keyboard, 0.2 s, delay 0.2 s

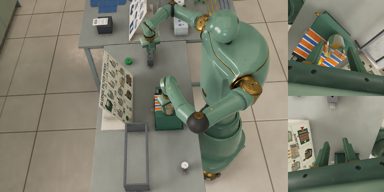R -54 1346 1288, 1 100 1, 96 -2 27, 32. L 35 1369 887, -1 100 0, -87 0 -50, 56. Base. Camera 1584, -6 81 58, 100 7 0

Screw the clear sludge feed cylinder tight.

L> q8 x15
